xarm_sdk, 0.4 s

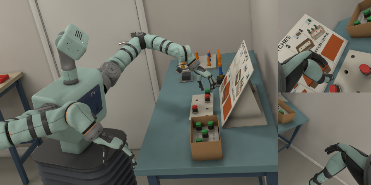R 441 -330 219, 0 0 -100, 100 9 0, 81, tips 13 -10 103, 18 89 104, 4 90 105. L 491 415 118, 1 0 -100, -100 9 -1, 32, tips 13 -17 105, 18 -61 106, 3 -62 105. Base. Camera 1001 -1043 823, -48 78 -39, 88 44 -19
right.set_servo_cartesian([441.3, -329.9, 218.8, -179.7, 0.1, 95.1])
right.set_gripper_position(850)
right.move_thumb(12.9, -10.4, 103.1)
right.move_index(18.0, 89.3, 103.9)
right.move_middle(3.7, 89.9, 105.0)
left.set_servo_cartesian([490.9, 415.1, 117.6, -179.3, -0.1, -95.1])
left.set_gripper_position(333)
left.move_thumb(12.9, -17.2, 104.7)
left.move_index(17.5, -61.3, 105.8)
left.move_middle(3.4, -61.7, 105.3)
base.move(0.0, 0.0, 0.0)

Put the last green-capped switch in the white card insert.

right.set_servo_cartesian([441.2, -329.8, 218.9, -179.8, 0.1, 95.1])
right.move_thumb(13.0, -10.6, 103.0)
right.move_index(17.9, 89.3, 103.8)
right.move_middle(3.6, 90.1, 105.0)
left.set_servo_cartesian([461.2, 504.7, 108.0, -179.9, 0.1, -81.8])
left.move_thumb(13.1, -17.3, 104.7)
left.move_index(17.5, -61.4, 105.8)
base.move(0.1, -0.2, 0.0)
